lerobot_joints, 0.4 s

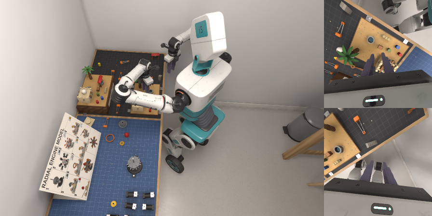R joints 94 32 -83 120 -83 96 89, 349 -88 119, 0 0 -100, 0 -100 0, 34. L joints 126 45 -119 126 -71 74 -30, 351 178 116, 0 0 -100, -98 21 0, 27. Torso joints 300. Base. Camera -298 782 1314, 33 -41 -85, -73 -68 4
{"right_j1.pos": 94.0, "right_j2.pos": 31.5, "right_j3.pos": -83.5, "right_j4.pos": 120.0, "right_j5.pos": -82.9, "right_j6.pos": 95.7, "right_j7.pos": 88.9, "right_grip.pos": 26, "left_j1.pos": 125.6, "left_j2.pos": 45.2, "left_j3.pos": -119.4, "left_j4.pos": 126.3, "left_j5.pos": -71.4, "left_j6.pos": 73.9, "left_j7.pos": -30.1, "left_grip.pos": 21, "t1.pos": 299.6, "forward.pos": 0.0, "left.pos": 0.0, "turn_left.pos": 0.0}

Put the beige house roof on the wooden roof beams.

{"right_j1.pos": 93.9, "right_j2.pos": 31.5, "right_j3.pos": -83.5, "right_j4.pos": 120.0, "right_j5.pos": -83.0, "right_j6.pos": 95.7, "right_j7.pos": 88.9, "right_grip.pos": 26, "left_j1.pos": 128.0, "left_j2.pos": 53.0, "left_j3.pos": -124.4, "left_j4.pos": 123.9, "left_j5.pos": -72.9, "left_j6.pos": 75.8, "left_j7.pos": -8.5, "left_grip.pos": 37, "t1.pos": 299.8, "forward.pos": 0.0, "left.pos": 0.0, "turn_left.pos": 0.0}
